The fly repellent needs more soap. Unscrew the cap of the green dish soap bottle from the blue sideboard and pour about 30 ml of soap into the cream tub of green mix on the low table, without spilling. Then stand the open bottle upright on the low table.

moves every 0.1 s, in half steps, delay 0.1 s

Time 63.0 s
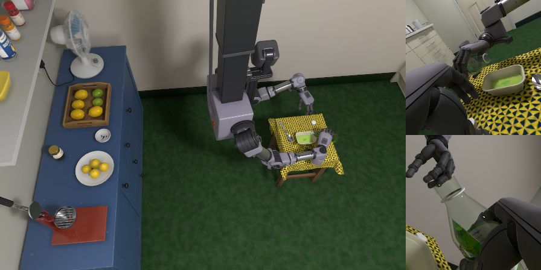C560 R693940505539564567522423561026t515522623i522562623m505563625r487573621l465578610e597904441 L665931545505597474446524581050t515486625i523421626m505421625r489460566l473462559e577903554

hold
hold
hold
hold
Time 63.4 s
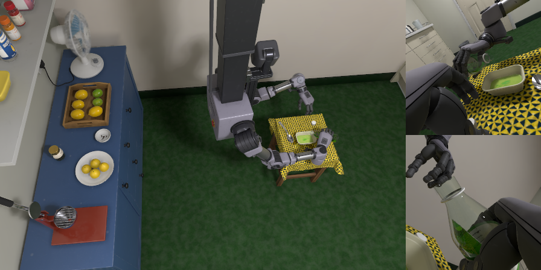C560 R693940505539564567522423561026t515522623i522562623m505563625r487573621l465578610e597904441 L665931545505597474446524581050t515486625i523421626m505421625r489460566l473462559e577903554

hold
hold
hold
hold
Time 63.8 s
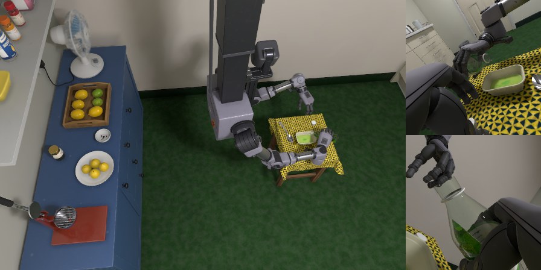C560 R693940505539564567522423561026t515522623i522562623m505563625r487573621l465578610e597904441 L665931545505597474446524581050t515486625i523421626m505421625r489460566l473462559e577903554

hold
hold
hold
hold
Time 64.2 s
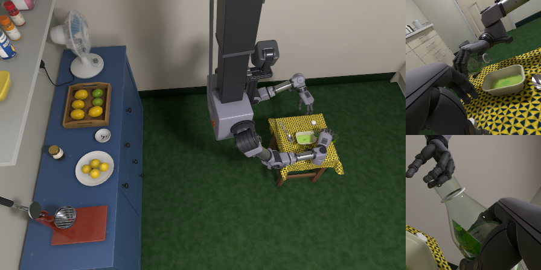C560 R693940505539564567522423561026t515522623i522562623m505563625r487573621l465578610e597904441 L665931545505597474446524581050t515486625i523421626m505421625r489460566l473462559e577903554

hold
hold
hold
hold
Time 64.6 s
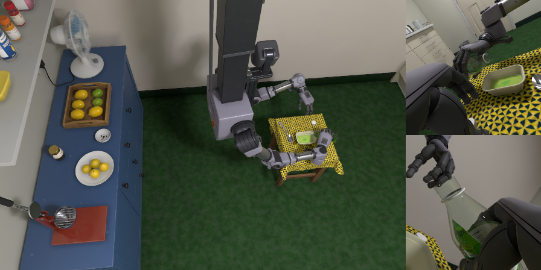C560 R693940505539564567522423561026t515522623i522562623m505563625r487573621l465578610e597904441 L665931545505597474446524581050t515486625i523421626m505421625r489460566l473462559e577903554

hold
hold
hold
hold
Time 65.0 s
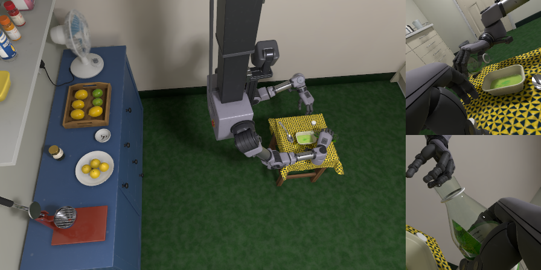C560 R693940505539564567522423561026t515522623i522562623m505563625r487573621l465578610e597904441 L665931545505597474446524581050t515486625i523421626m505421625r489460566l473462559e577903554

hold
hold
hold
hold
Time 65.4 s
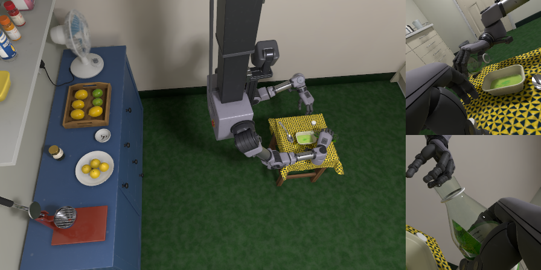C560 R693940505539564567522423561026t515522623i522562623m505563625r487573621l465578610e597904441 L665931545505597474446524581050t515486625i523421626m505421625r489460566l473462559e577903554

hold
hold
hold
hold
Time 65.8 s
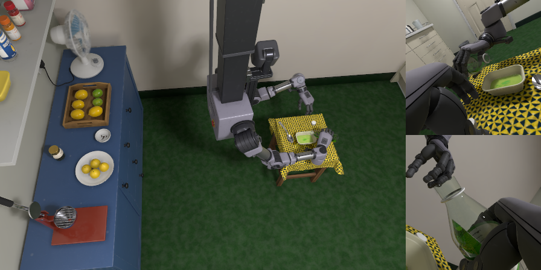C560 R693940505539564567522423561026t515522623i522562623m505563625r487573621l465578610e597904441 L665931545505597474446524581050t515486625i523421626m505421625r489460566l473462559e577903554

hold
hold
hold
hold
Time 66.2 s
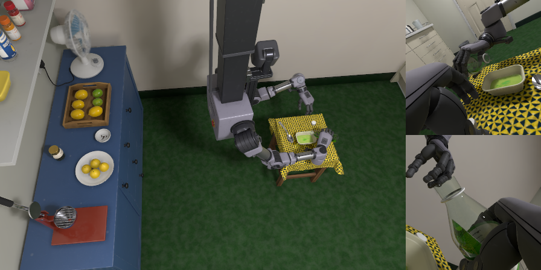C560 R693940505539564567522423561026t515522623i522562623m505563625r487573621l465578610e597904441 L665931545505597474446524581050t515486625i523421626m505421625r489460566l473462559e577903554

hold
hold
R500496500500500510500
R498492500503500520500
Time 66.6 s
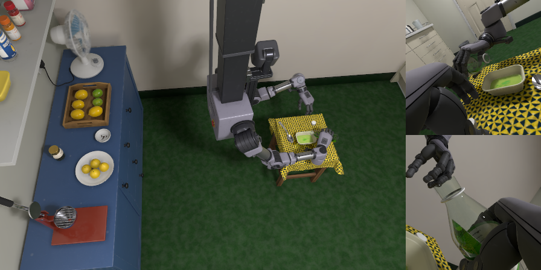C560 R693940505539564567522423561026t515522623i522562623m505563625r487573621l465578610e597904441 L665931545505597474446524581050t515486625i523421626m505421625r489460566l473462559e577903554

R499488502505500528500
R498490500504500534500
R500492500505500536500
R504494499505500536500
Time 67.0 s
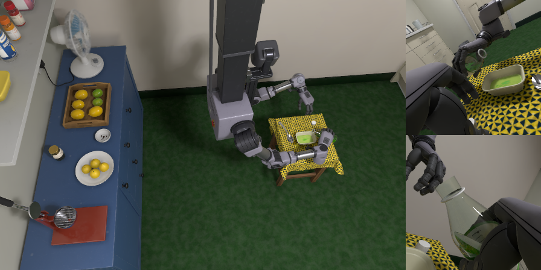C560 R692939505525568569537428558026t515522623i522562623m505563625r487573621l465578610e597904442 L665931545505597474446524581050t515486625i523421626m505421625r489460566l473462559e577903554

R507498496507502535500
R510500491509506535500
R510496489509508535500
R509494485508510533500
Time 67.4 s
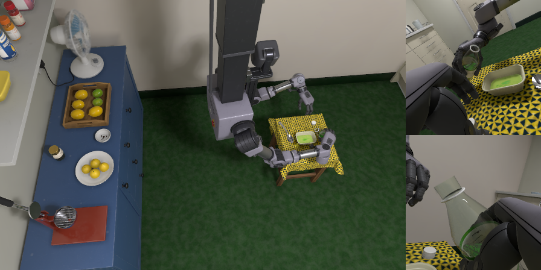C560 R693938504507569573557438553026t515522623i522562623m505564625r487573621l465578610e600902442 L665931545505597474446524581050t515486625i523421626m505421625r489460566l473462559e577903554

R510492483510512533500
R510492483510512533500
R510490483510512533500
R508490484510514533500
